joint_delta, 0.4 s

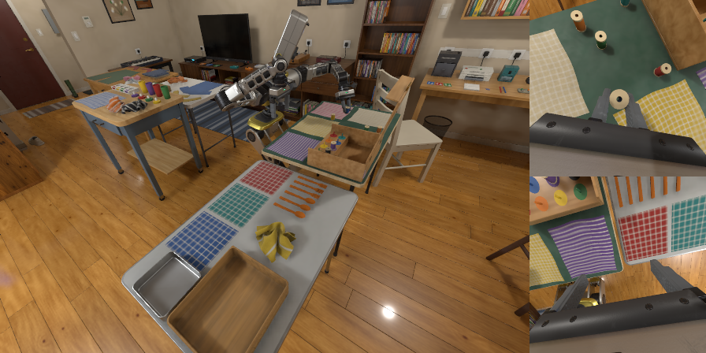R joints 156 77 -117 119 -58 115 -137, 282 -336 282, 0 0 -100, 5 -100 0, 110. L joints 85 76 -84 130 78 -63 23, 413 226 107, 42 -28 -86, -55 -83 0, 26. Torso joints 292. Base. Camera 899 -1179 728, -52 57 -63, 78 63 -7

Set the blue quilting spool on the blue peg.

L557326544460508392641474
